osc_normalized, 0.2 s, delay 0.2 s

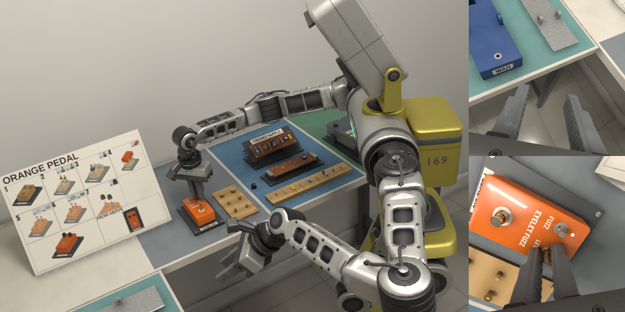R 568 -146 60, -1 0 -100, 95 -31 0, 12. L 438 277 162, 73 -10 -68, -14 -99 0, 39. Base. Camera 255 1098 982, 12 -84 -53, -99 -6 -14

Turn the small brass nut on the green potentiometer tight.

[0.000, 0.000, 0.000, -0.006, -0.010, -0.697, 0.85, 0.000, 0.000, 0.000, 0.000, 0.000, 0.000, 0.28, 0.000, 0.000, 0.000]
